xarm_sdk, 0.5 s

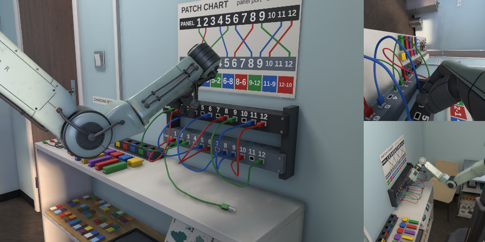R 260 655 235, 2 75 -66, -100 3 1, 0, tips 27 49 147, 22 65 151, 8 53 77, -14 51 69. Base. Camera 698 -254 411, -45 87 -20, 89 46 0
arm.set_servo_cartesian([259.7, 654.8, 234.6, 179.4, 48.4, -92.4])
arm.set_gripper_position(0)
arm.move_thumb(26.7, 49.0, 146.5)
arm.move_index(22.3, 64.7, 150.6)
arm.move_middle(8.3, 52.7, 77.2)
arm.move_ring(-13.5, 50.5, 69.1)
base.move(0.0, 0.0, 0.0)

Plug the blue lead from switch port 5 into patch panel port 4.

arm.set_servo_cartesian([262.4, 660.1, 239.5, 179.8, 48.9, -92.2])
arm.set_gripper_position(4)
arm.move_thumb(24.4, 81.2, 130.1)
arm.move_index(30.3, 23.6, 128.6)
arm.move_middle(8.3, 53.7, 75.2)
arm.move_ring(-13.5, 51.5, 67.1)
base.move(0.1, 0.0, 0.0)
